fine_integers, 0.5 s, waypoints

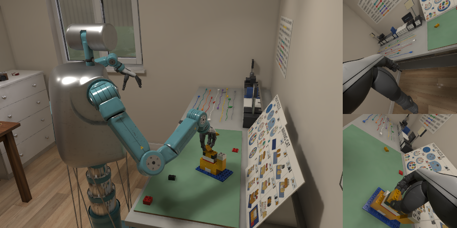R 488 -272 142, -1 2 -100, 94 35 0, 26, tips 15 25 124, 23 65 125, 7 66 125. L 349 446 276, 0 0 -100, -100 0 0, 96, tips 15 12 123, 21 -106 124, 4 -106 125. Base. Camera -122 -1202 781, 38 84 -39, 90 -43 -3
48792,-27215,14186,-17781,-25673,-191,2567,1527,2512,12402,2342,6541,12522,676,6616,12450,34941,44600,27643,22198,-22214,7,9600,1513,1197,12310,2121,-10564,12425,411,-10618,12530,0,0,0

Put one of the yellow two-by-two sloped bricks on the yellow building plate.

48734,-27189,14315,-17746,-25664,-182,3370,1515,2072,12430,2359,7033,12548,656,7082,12492,34961,44606,27637,22196,-22213,6,9600,1512,1197,12310,2121,-10564,12425,411,-10618,12530,-11,-1,-2
